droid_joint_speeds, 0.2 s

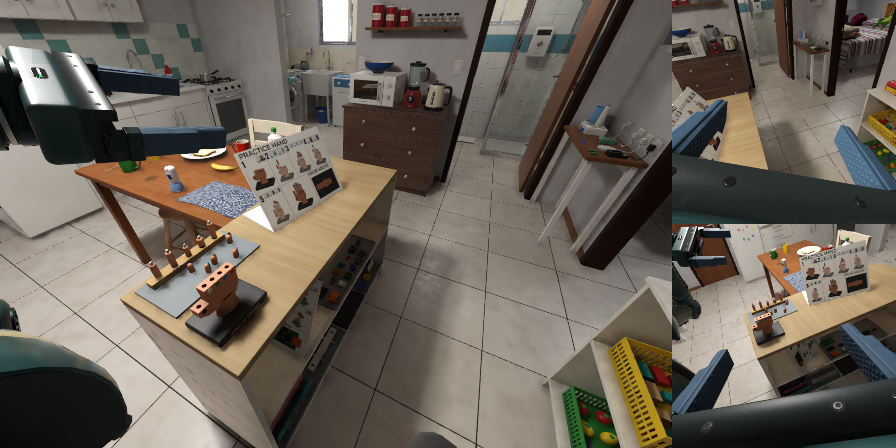R joints 53 67 3 138 -63 68 9, 299 -150 516, 42 84 -35, 90 -43 3, 110. L joints 27 59 38 143 -92 82 7, 352 278 521, 88 -43 -19, -47 -83 -30, 110. Torso joints 443. Base. Camera 112 27 587, 77 25 -59, 31 -95 0

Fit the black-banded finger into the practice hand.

[-0.07, -0.01, 0.05, -0.02, 0.00, 0.01, -0.04, 0.00, 0.01, 0.03, -0.06, 0.00, -0.03, -0.04, 0.02, 0.00, 0.000, 0.019, -0.012, 0.04]
